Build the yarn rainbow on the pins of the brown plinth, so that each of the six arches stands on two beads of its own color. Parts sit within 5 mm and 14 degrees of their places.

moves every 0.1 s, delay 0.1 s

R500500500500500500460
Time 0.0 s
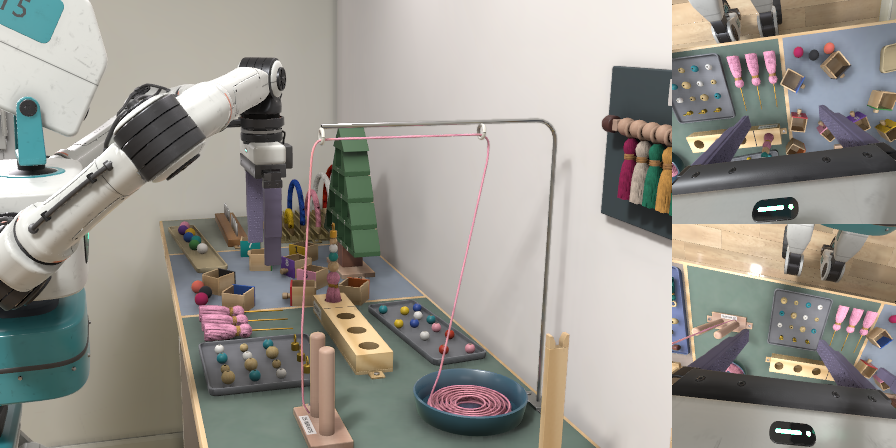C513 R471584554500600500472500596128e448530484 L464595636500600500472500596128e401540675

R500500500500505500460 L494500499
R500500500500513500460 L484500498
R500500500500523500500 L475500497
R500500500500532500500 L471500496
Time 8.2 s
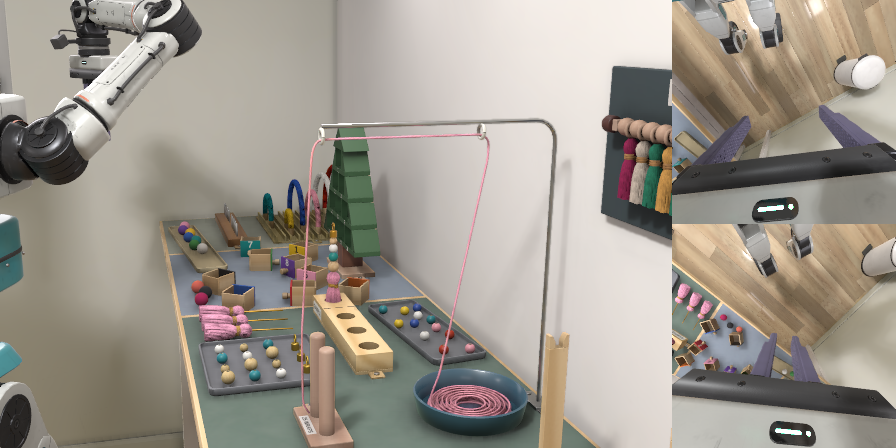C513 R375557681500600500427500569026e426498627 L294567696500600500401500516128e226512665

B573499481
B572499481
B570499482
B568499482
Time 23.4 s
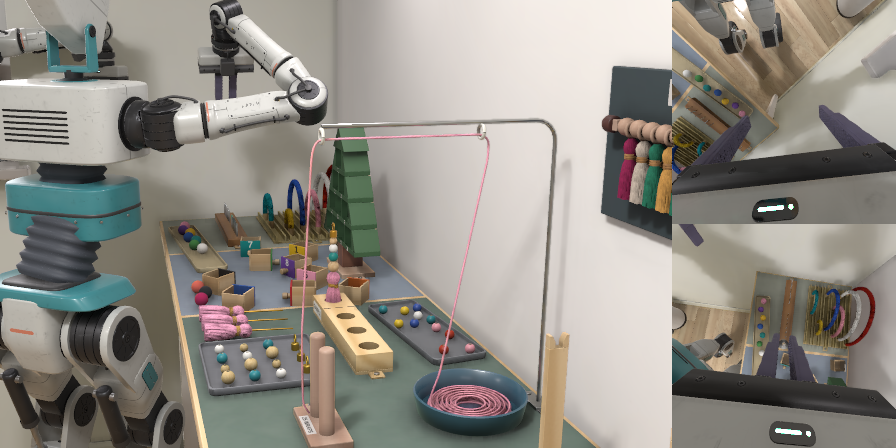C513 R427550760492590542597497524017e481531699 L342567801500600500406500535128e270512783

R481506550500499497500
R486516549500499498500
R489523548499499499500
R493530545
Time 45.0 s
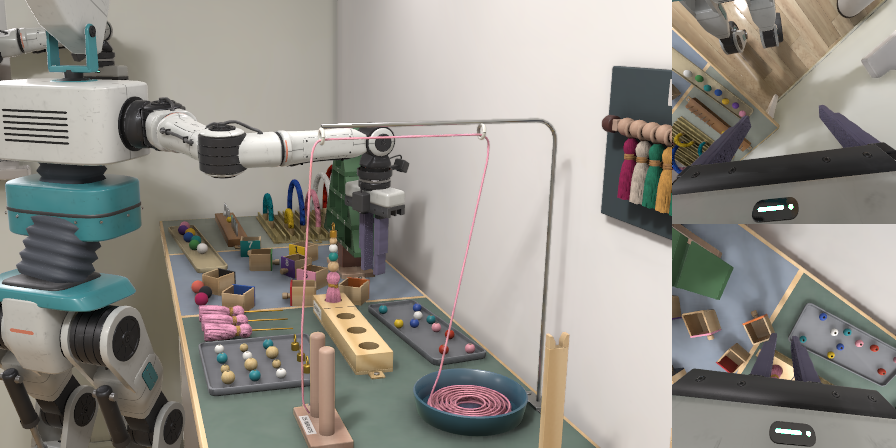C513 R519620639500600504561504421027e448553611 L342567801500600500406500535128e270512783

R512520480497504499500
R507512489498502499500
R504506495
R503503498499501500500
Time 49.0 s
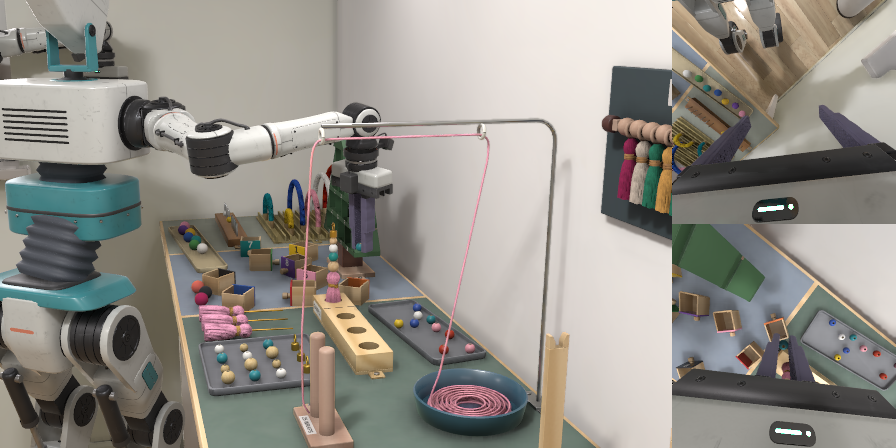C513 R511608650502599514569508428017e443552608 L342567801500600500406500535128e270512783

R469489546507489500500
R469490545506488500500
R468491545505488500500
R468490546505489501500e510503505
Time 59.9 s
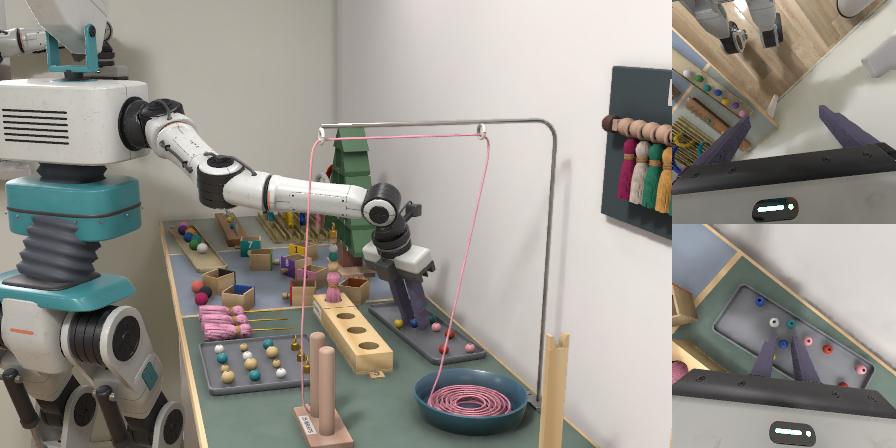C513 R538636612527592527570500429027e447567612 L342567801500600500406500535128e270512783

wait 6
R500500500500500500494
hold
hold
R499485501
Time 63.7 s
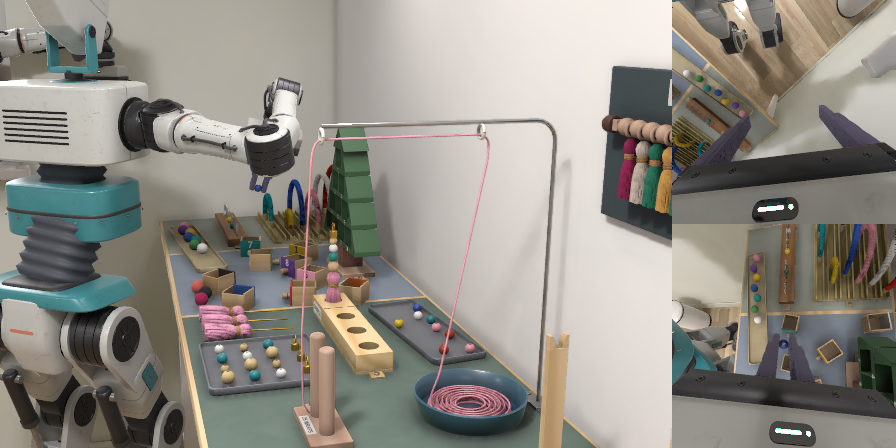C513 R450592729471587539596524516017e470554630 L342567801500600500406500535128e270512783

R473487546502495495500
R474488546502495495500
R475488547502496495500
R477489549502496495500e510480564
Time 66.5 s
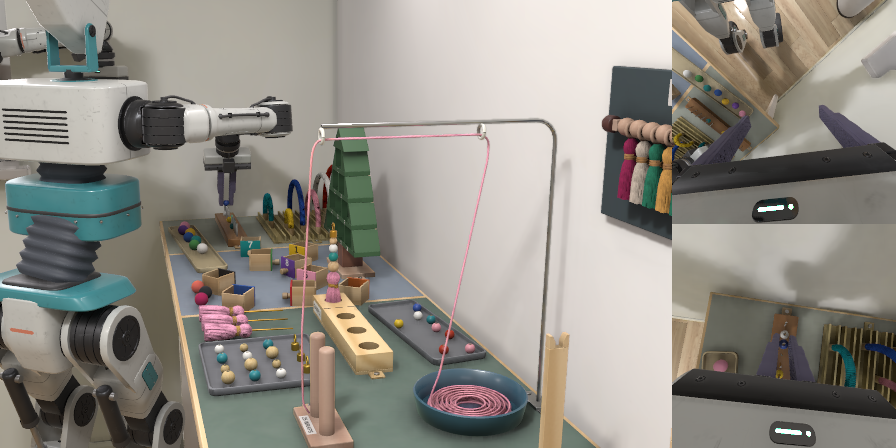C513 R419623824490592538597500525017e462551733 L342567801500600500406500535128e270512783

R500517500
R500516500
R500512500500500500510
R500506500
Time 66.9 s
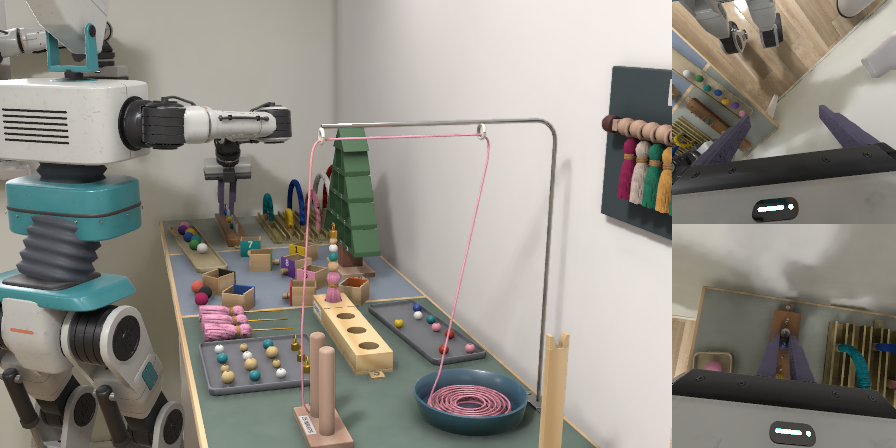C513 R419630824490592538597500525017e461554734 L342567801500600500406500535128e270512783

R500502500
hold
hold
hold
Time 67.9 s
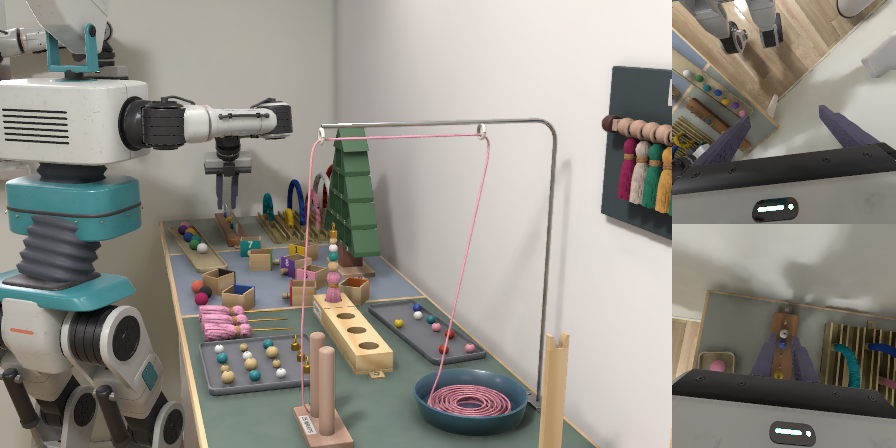C513 R419623824490592538597500525027e462552733 L342567801500600500406500535128e270512783

R507455481497498499500
R513455470496498498500
R516460460495497498500
R518467453495497498500
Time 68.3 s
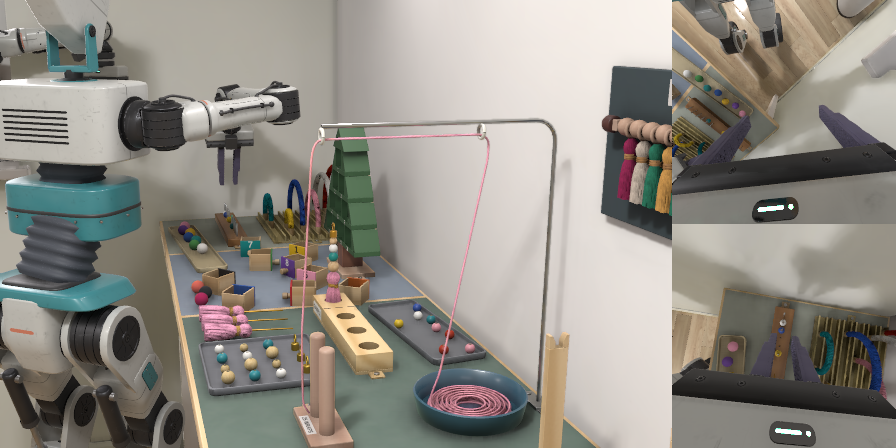C513 R423603814491593535596499527027e467542728 L342567801500600500406500535128e270512783

R520474449495497498500
R520479446495496498500
R521485444495496498500e520493458
R521489444495497498500e518495456
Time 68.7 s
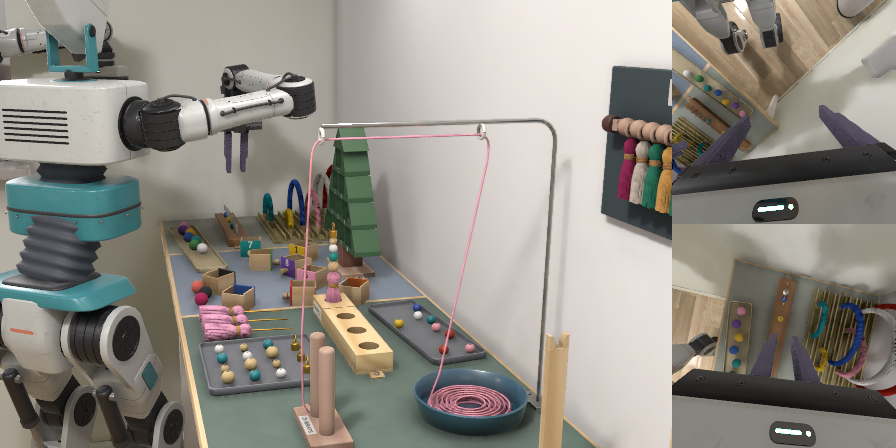C513 R433592789493596528594498533027e479536708 L342567801500600500406500535128e270512783

R522492443495497498500
R522494442495496499500
R522497442496496499500
R522500442496497499500
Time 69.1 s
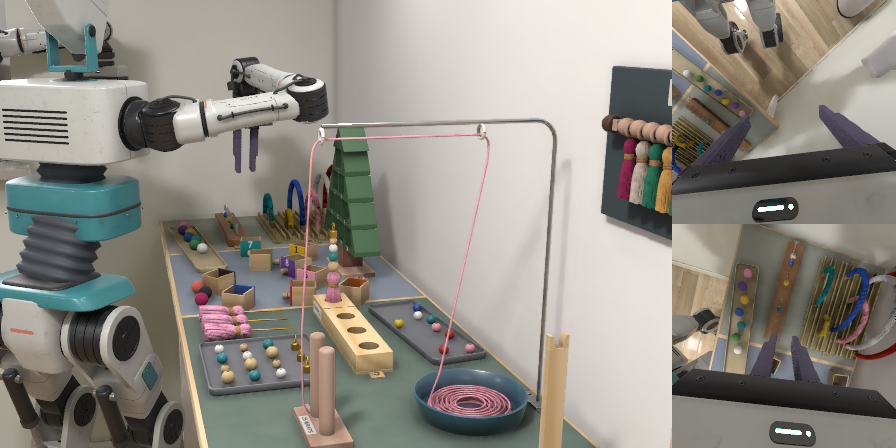C513 R441589767493597523593498537027e484537692 L342567801500600500406500535128e270512783

R522501443496497499500
R523502443496497499500
R523504443497497499500
R523506443497497499500
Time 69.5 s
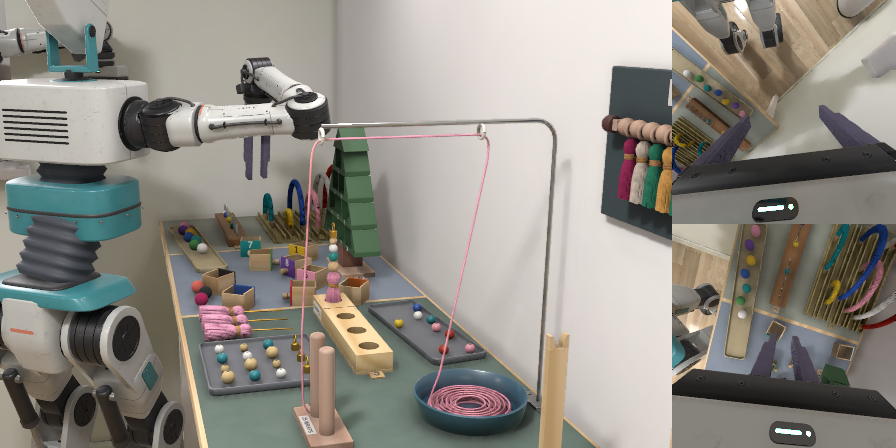C513 R451589742494598519591498541027e485542667 L342567801500600500406500535128e270512783

R524507444497497499500
R525507444497497499500e475523445
R526508444497497499500e471527448
R526510445e464517449
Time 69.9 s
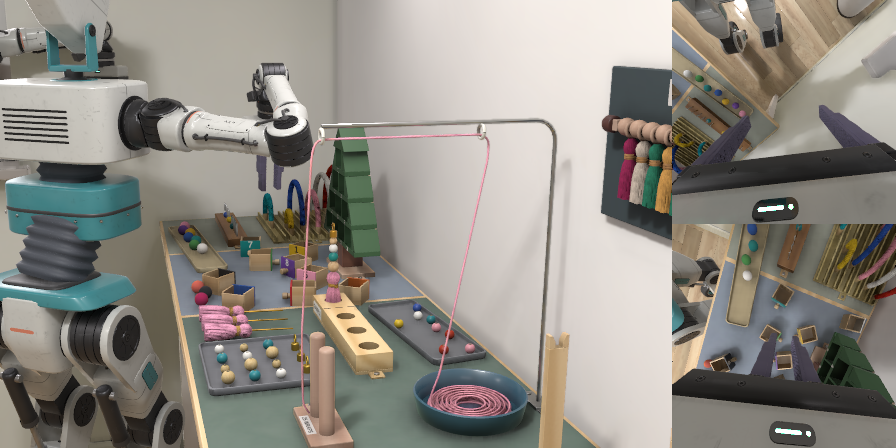C513 R461592718495599516589497545027e477552641 L342567801500600500406500535128e270512783

R527511446497498500500e460501450
R528510446497497499500e456486453
R529510447497497499500e456476460
R531509447497497499500e461480470
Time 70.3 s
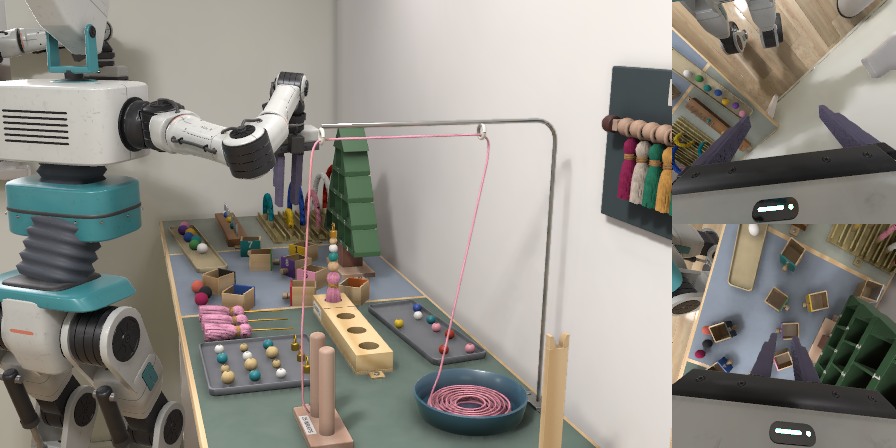C513 R473596694494599513587498549027e459554619 L342567801500600500406500535128e270512783

R532510448497497498500e468492480
R533511449497497498500e476500486
R534511451496497498500e484501492 Le500500500
R535511452496497498500e491500496
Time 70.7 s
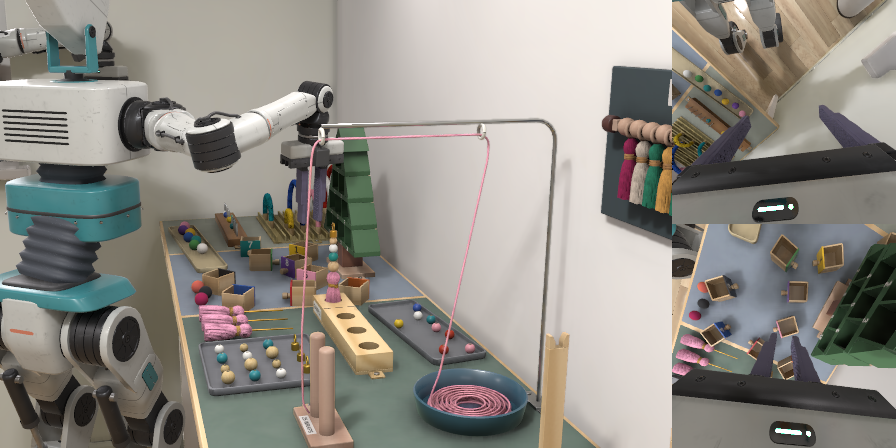C513 R487601671495599510585499553027e444549608 L342567801500600500406500535128e270512783

R538511453496496498500e496499498
R540512454495496498500e503497502
R542514457494496497500e508497503
R543515459494495496500e511498505
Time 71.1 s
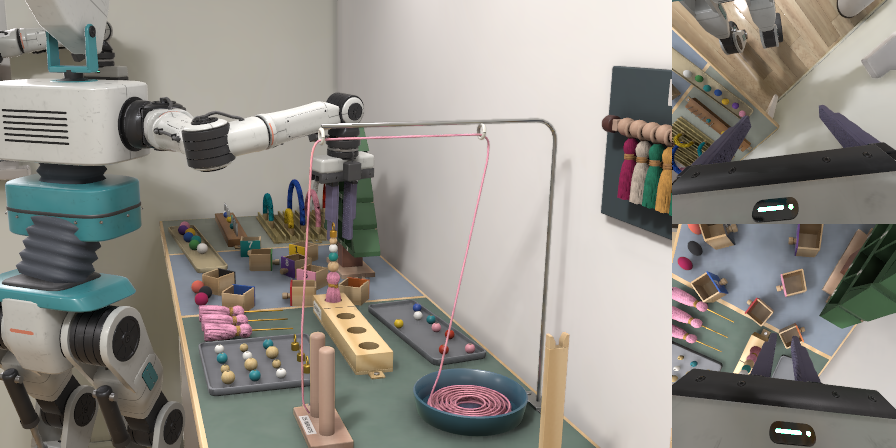C513 R503605651497600504582500557027e442549607 L342567801500600500406500535128e270512783

R545517461493494495500e514500507
R545520463492494494500e516501509
R544524467493495493500e516502509
R541526471493495493500e515505510 Le500500501
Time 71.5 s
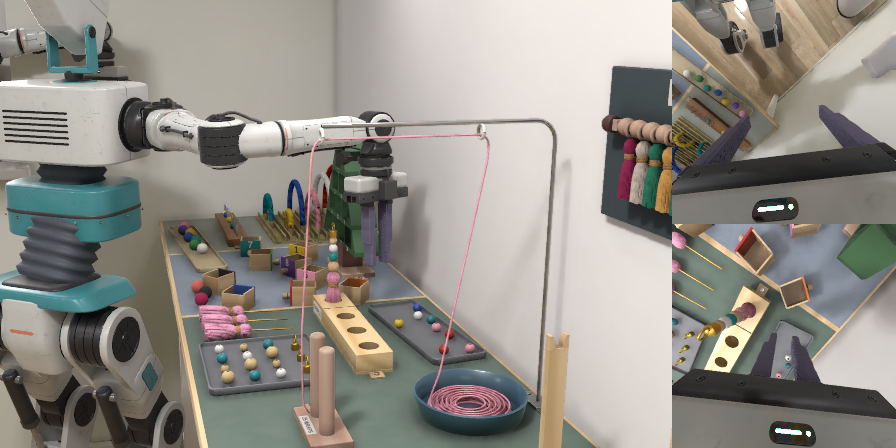C513 R522614633504600494577501564027e448549611 L342567801500600500406500535128e270512783

R537528475494495494500e516507511
R532528480495495494500e514508510
R523521488496496495500
R513513494
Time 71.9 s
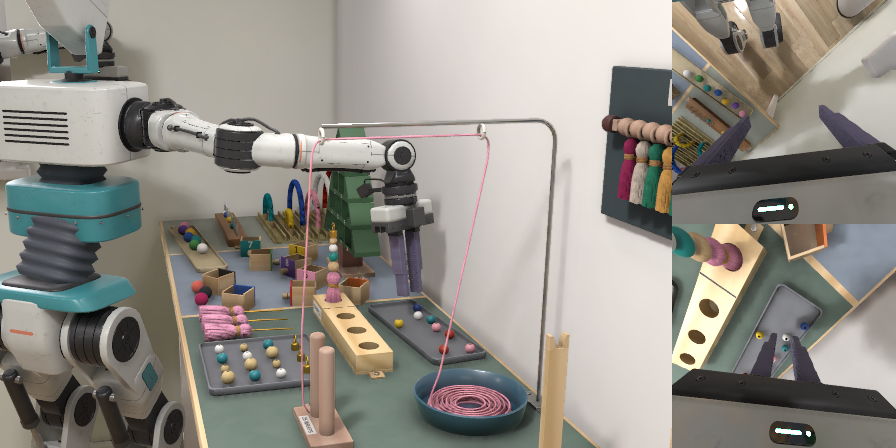C513 R537625622512598487572501569027e455551615 L342567801500600500406500535128e270513783

R507507499499499498500
R504504500
hold
hold
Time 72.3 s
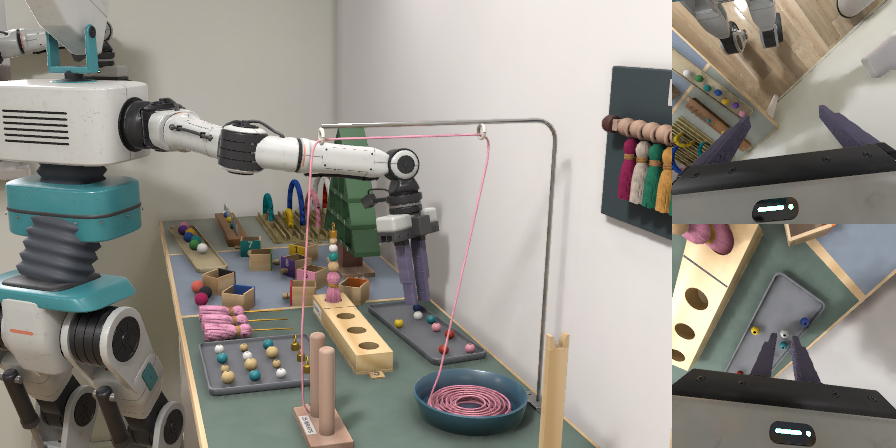C513 R539628621514598486571500570027e457552617 L342567801500600500406500535128e270513783

hold
R500510500
R500520500
R501520500
R501514500
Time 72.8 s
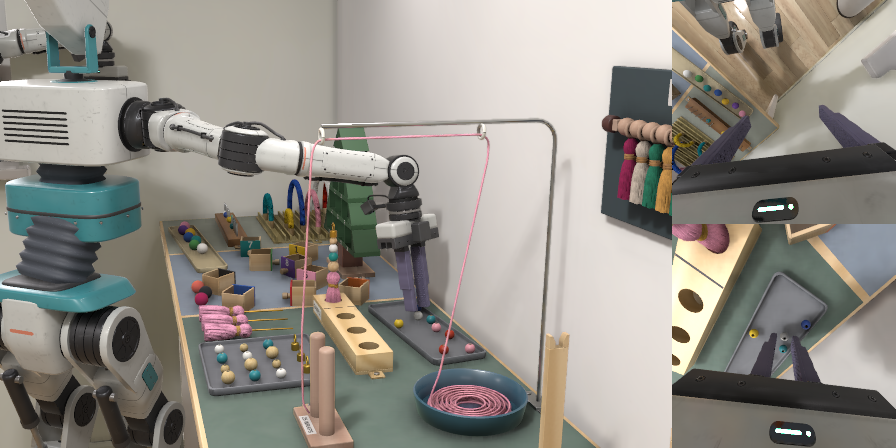C513 R539632621514598485572500570027e457553617 L342567801500600500406500535128e270513783

hold
R500502501
hold
R500500500500500500485
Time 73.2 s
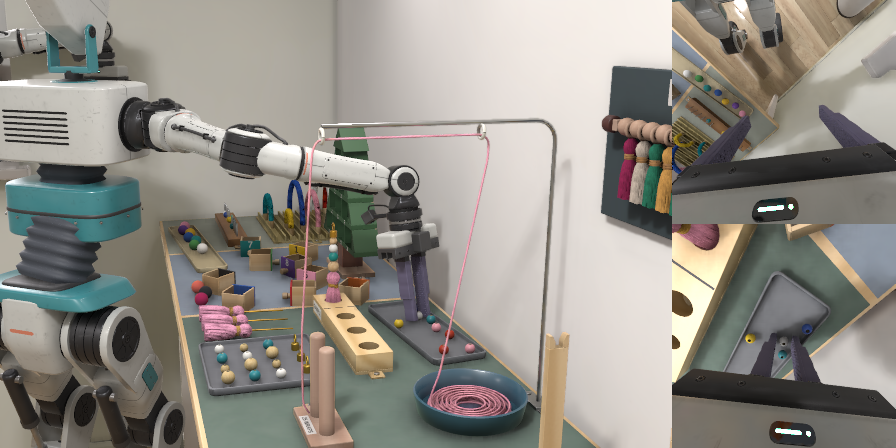C513 R540636621514598486572500570027e458554618 L342567801500600500406500535128e270513783

hold
hold
hold
hold
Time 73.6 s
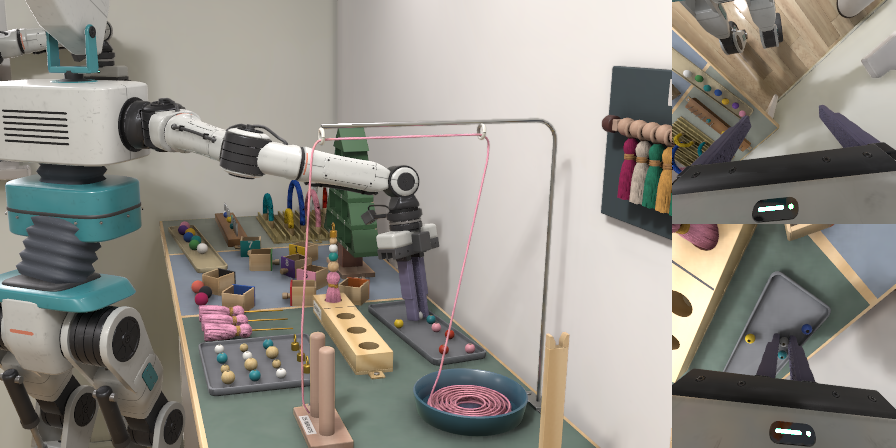C513 R540636621514598486572500570017e458554618 L342567801500600500406500535128e270513783

R500500500500500500493
R500500500500500500504
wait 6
R498488502e496499497
R495476505e492496494
R486471514499501500500
R476471523
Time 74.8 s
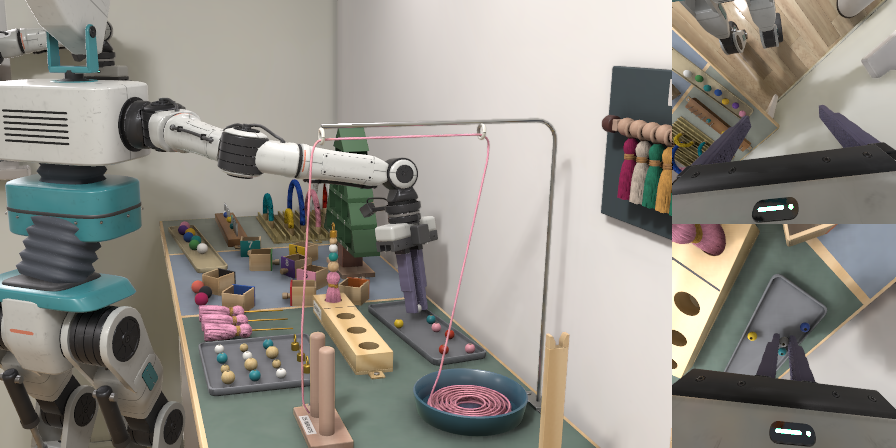C513 R539631622515598486571500570017e456553616 L342567801500600500406500535128e270512783

R471470528499502501500
R468468529499503502500e490491492
R467466529499503503500e493492495 Le500500500
R466465528499503504500e496491498
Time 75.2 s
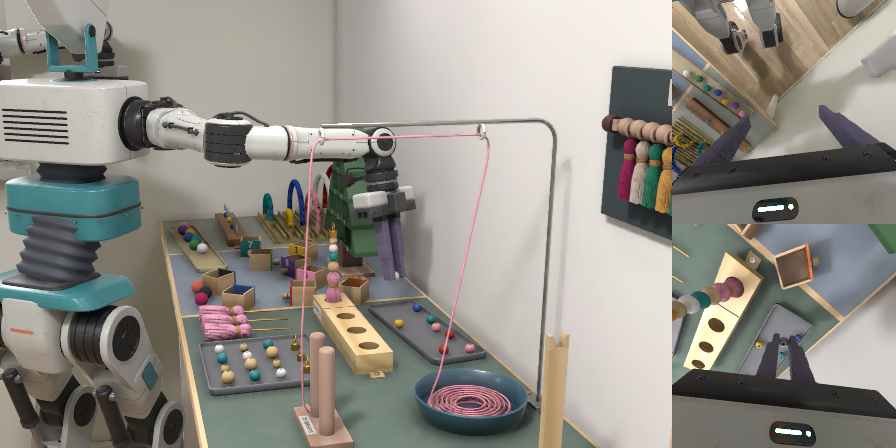C513 R527617633514598483574501568017e450548612 L342567801500600500406500535128e270512783

R465466527499503505500e498492499
R464466525499504506500e500484501
R462466524500504507500e498469502
R460468526500505507500e498461505
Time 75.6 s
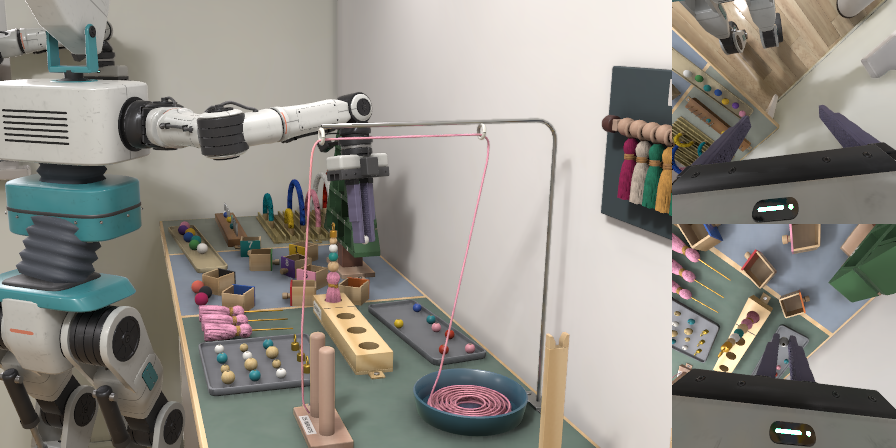C513 R512602645508598481576507564017e449543611 L342567801500600500406500535128e270512783

R457473528501506508500e497461507
R455481530502507509500e499470508
R455492534503508509500e503485507
R457502538503509508500e509496507
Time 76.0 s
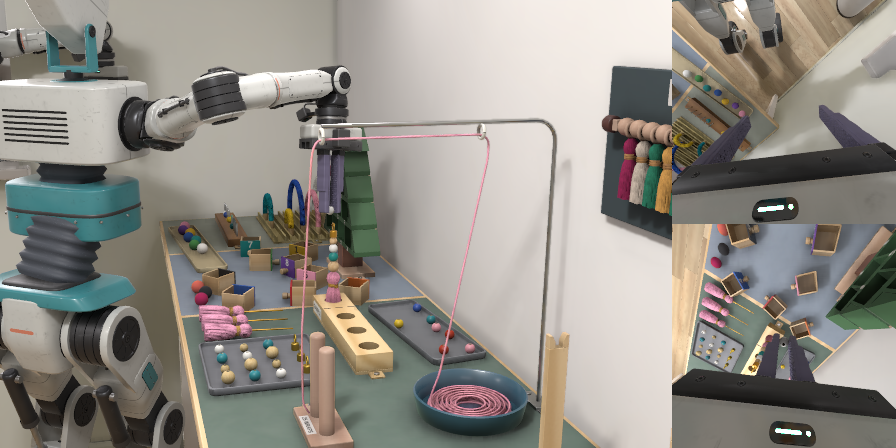C513 R491590659495598481581515556017e447526614 L342567801500600500406500535128e270512783

R461511540503509507500
R465518542503508505500
R469523544503506502500
R472524544503505501500
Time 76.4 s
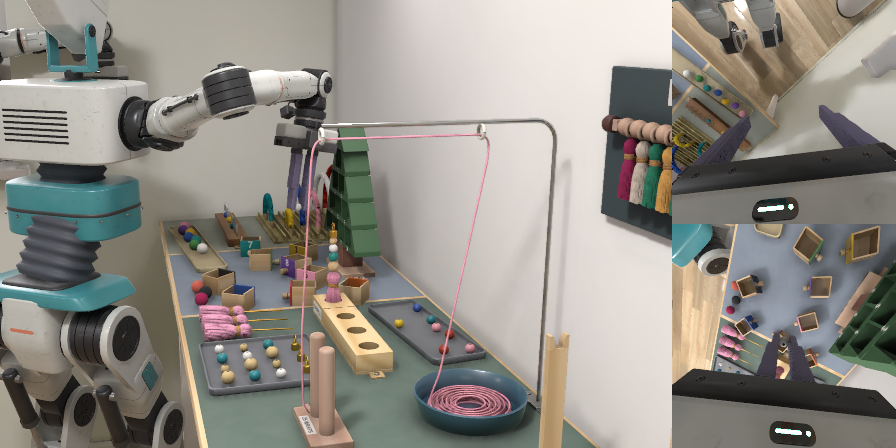C513 R476594674486598485586520548017e452527617 L342567801500600500406500535128e270512783

R474524544502505500500
R475524545502505499500
R477523546502504498500
R478522546501504498500
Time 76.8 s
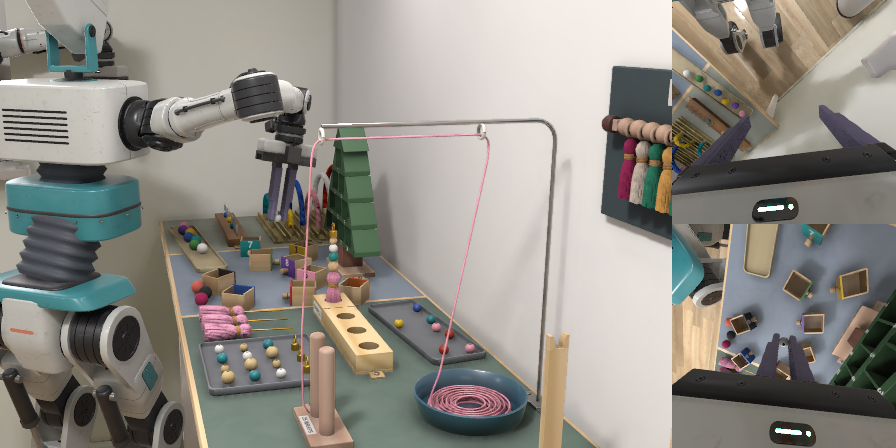C513 R465605693485598488589519542017e465530627 L342567801500600500406500535128e270512783

R479521547500504498500
R479520548500504497500
R480518548500503496500
R480516548499503496500e518543564
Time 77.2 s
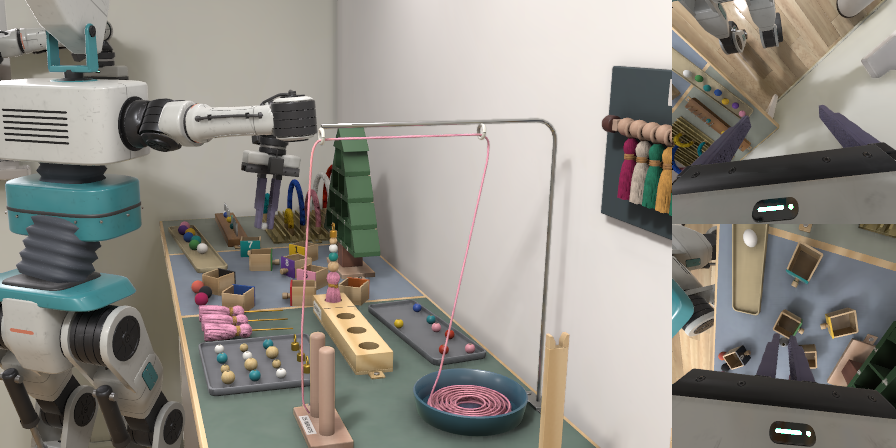C513 R455614713488599488592515537017e480544648 L342567801500600500406500535128e270512783

R480514549499503496500
R480511550499503495500
R480509549498503495500
R480507550498503495500e489517566
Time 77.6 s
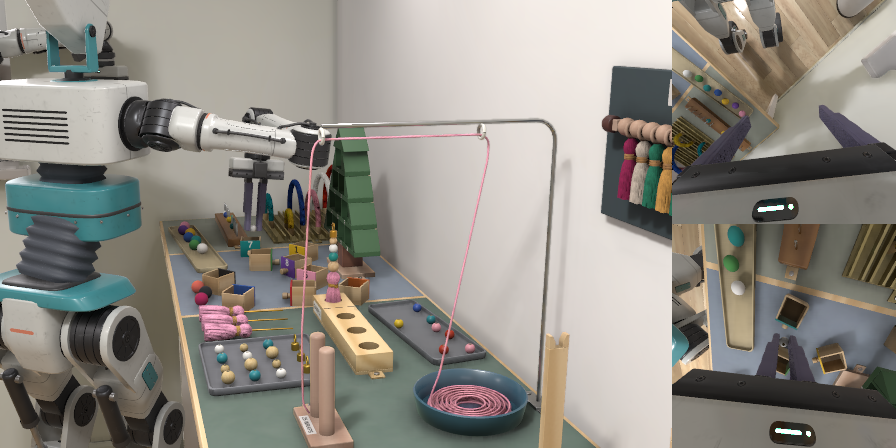C513 R446621738495599485595510531017e484564686 L342567801500600500406500535128e270512783

R479504551498502495500e487501562
R480501550499502495500e483488560
R481497548499502496500e481479554
R483495544499502496500e479476548
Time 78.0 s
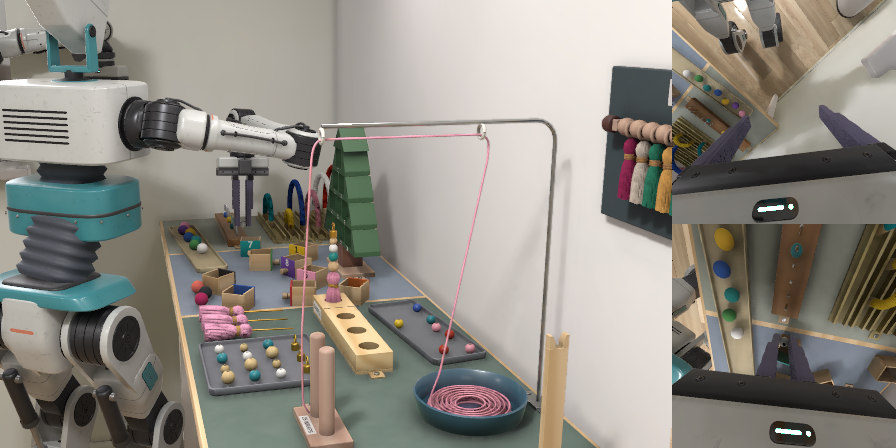C513 R438622757501598482596504528017e479563707 L342567801500600500406500535128e270512783

R488495532499502497500e482483534
R492497520e488493519
R497498509
R499499503501500500500
